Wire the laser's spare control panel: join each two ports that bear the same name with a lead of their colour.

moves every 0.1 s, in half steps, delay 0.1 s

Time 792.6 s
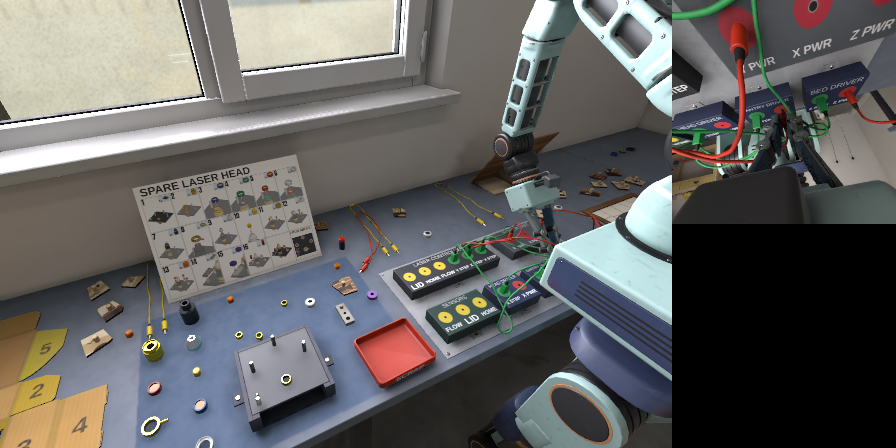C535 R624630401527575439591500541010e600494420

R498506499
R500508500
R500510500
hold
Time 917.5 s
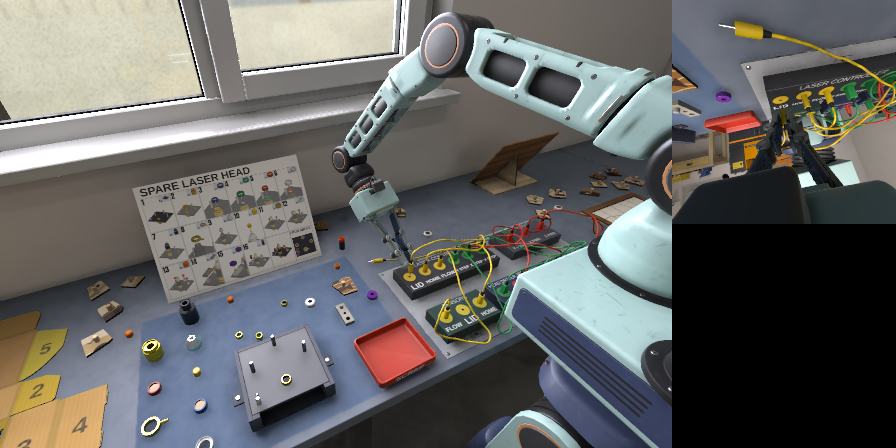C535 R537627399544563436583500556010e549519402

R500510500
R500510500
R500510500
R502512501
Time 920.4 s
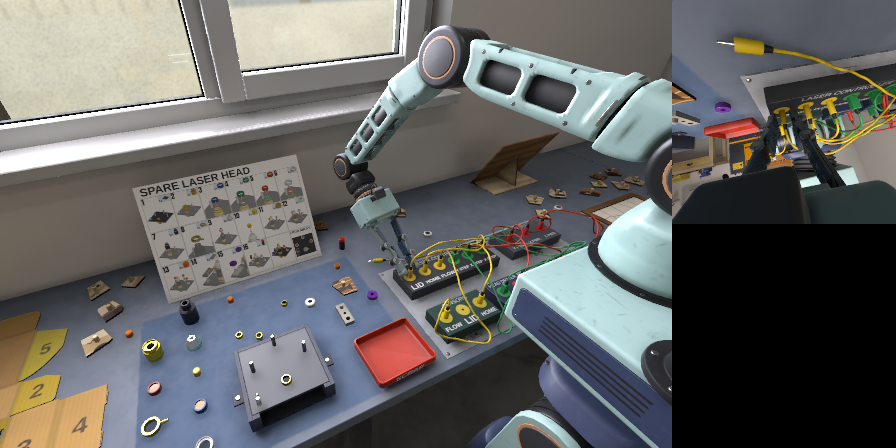C535 R537631399543563435583500556024e549523403

hold
R497500500
R495498504
R493494510497500508500
R491490516490500520500
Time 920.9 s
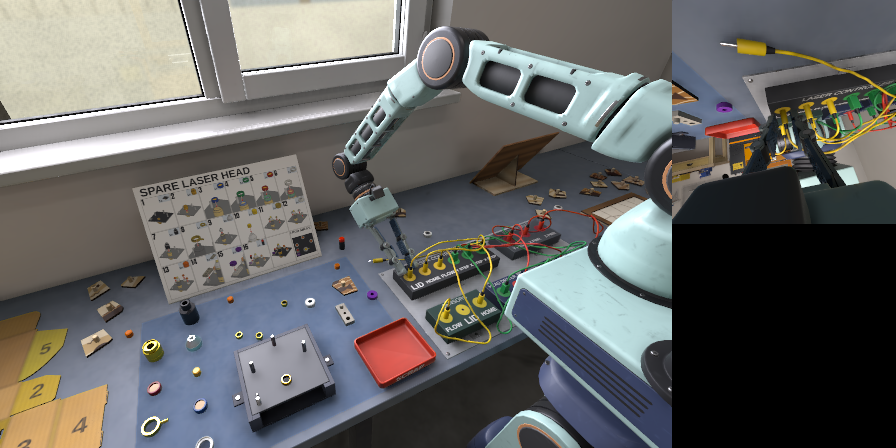C535 R536631400543563435583501556024e548524402

R488484523484500543500
R485480531478502571500
R484478535482500591500
R484482538495498598500
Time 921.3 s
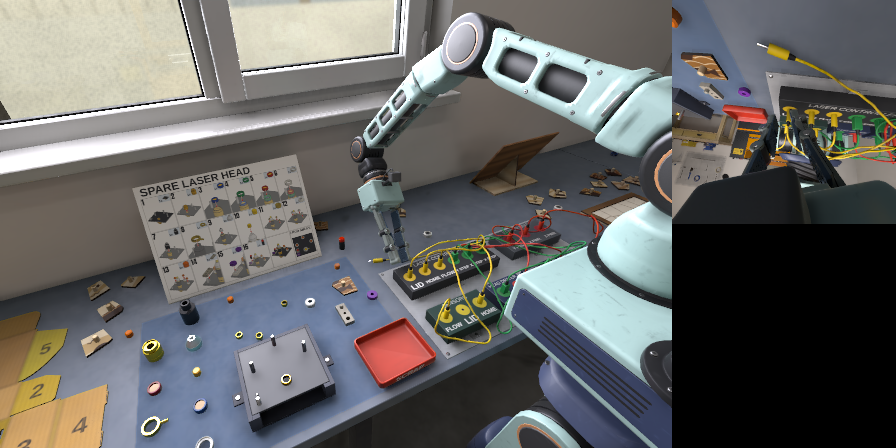C535 R534627405517566427575540553024e560521409

R481488536511498600500
R482498534526498596500
R483506533542496588500
R483512530556494579500
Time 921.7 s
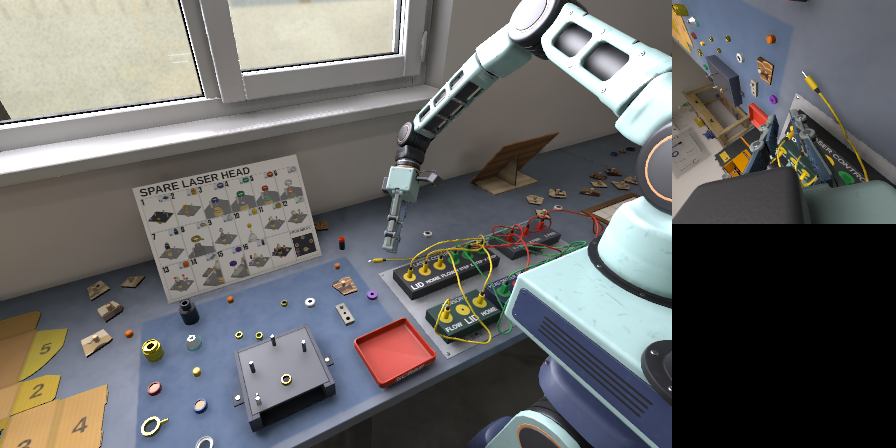C535 R530626413468569435529572563024e591514417

R485514524569492568500
R487516518577492554500
R490518510579494538500
R494520505574494525500
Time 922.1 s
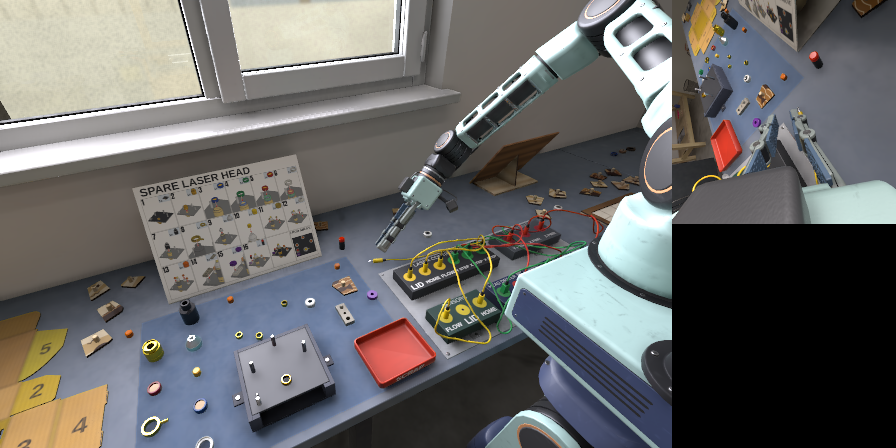C535 R526629418438572470496535594024e620513415

R497516500555494513500
R497514498534496505500
R498510499516498502500
hold
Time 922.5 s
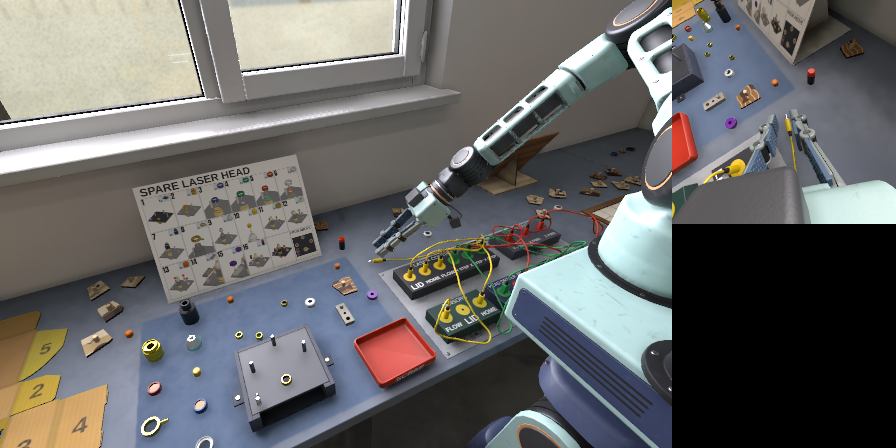C535 R526632418432573495491499600024e632517413

R498504499
R494506498
hold
R497502500
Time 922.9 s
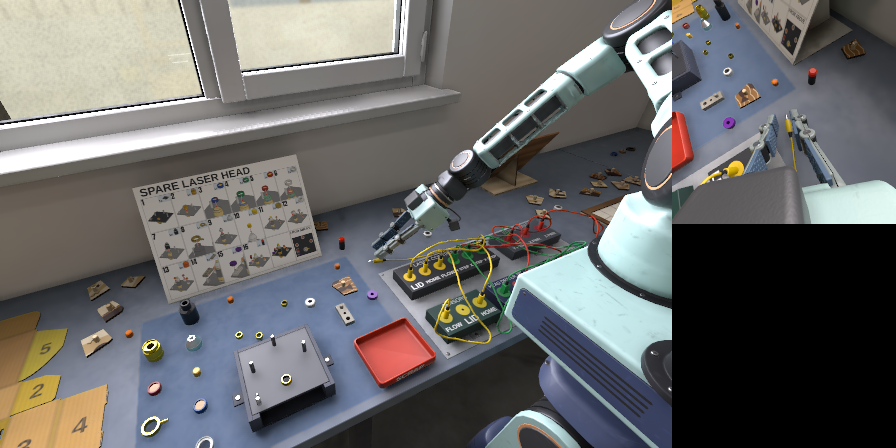C535 R525633418432573495491498600024e632519414

hold
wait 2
R506506502500502500500
R509512504
R509516504
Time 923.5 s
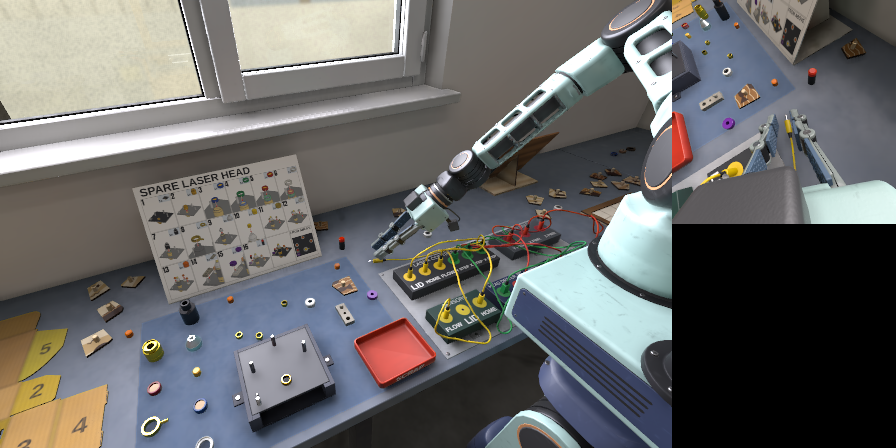C535 R525634418432573495491498600024e631519414

R506518502
R504520501
R502522501
R500518500
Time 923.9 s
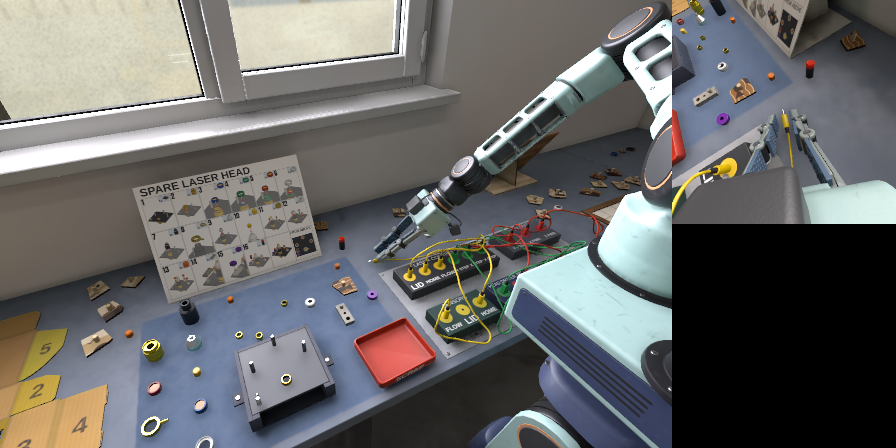C535 R527638419431573496492498600024e633523414

R500510500
R500506500
hold
hold
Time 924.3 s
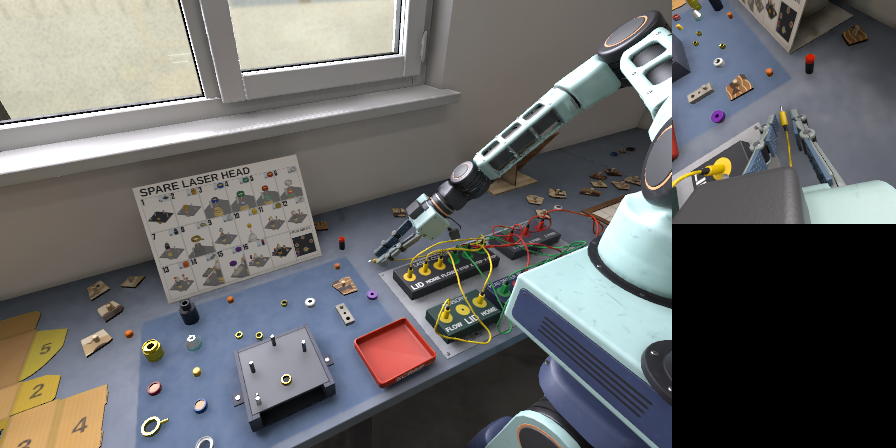C535 R527640419431573496492498600024e633525415

R500502500500500500476
hold
hold
hold
hold
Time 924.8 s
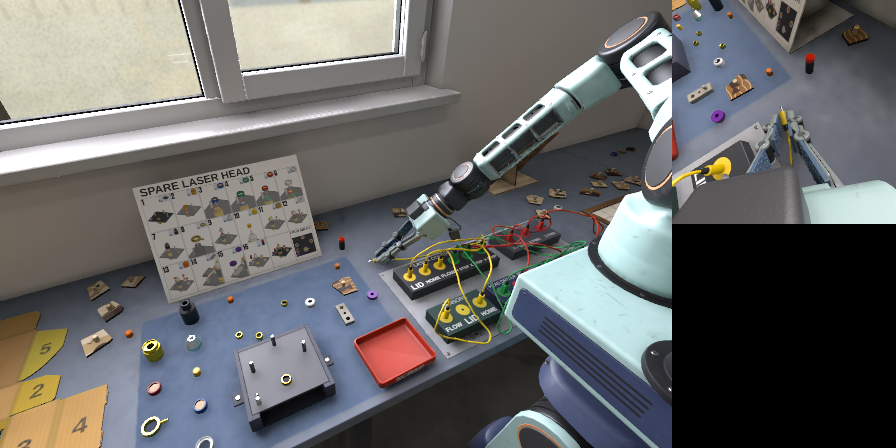C535 R527640419431573496492498600011e633526415

hold
hold
hold
hold
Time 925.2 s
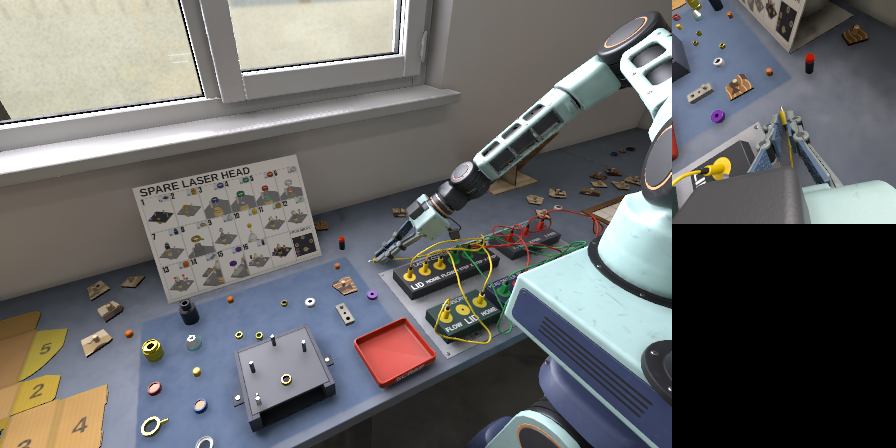C535 R527640419431573496492498600010e633526415

hold
R500490497
R499478494
R499456492
R498436489497498498500
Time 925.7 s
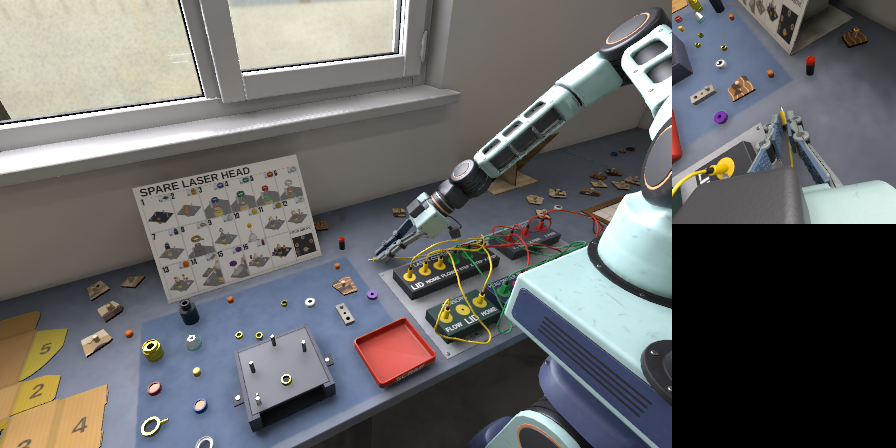C535 R527638418431573496492498600010e633523414

R502414484481498496500
R503400482465498494500
R509394477446500485500
R515396469436500475500
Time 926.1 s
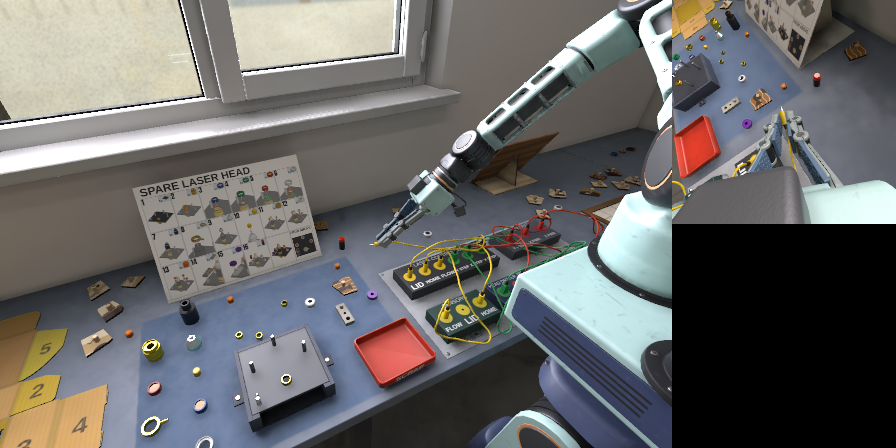C535 R527621415434574486491511599010e631506409

R528408456434500464500
R543428442437500454500
R553458428445502442500
R560486418455502437500
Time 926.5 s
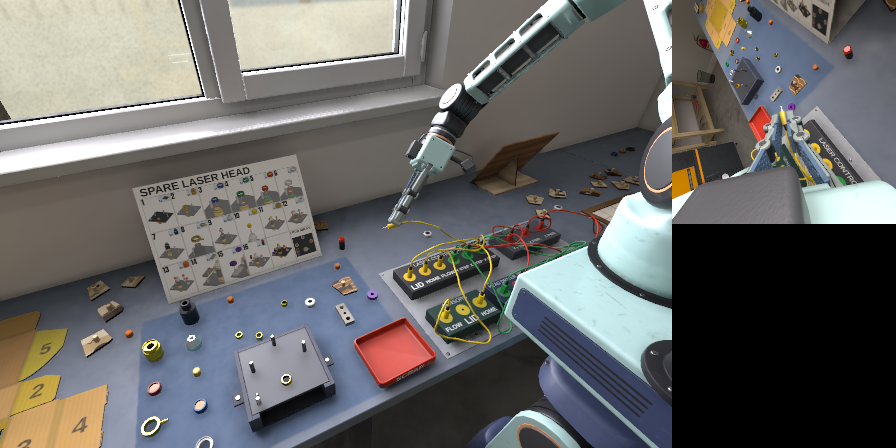C535 R534601405453574452502556583010e616488403

R565504411465502430500
R566516410476502425500
R564534413489502420500
R558554421499500420500
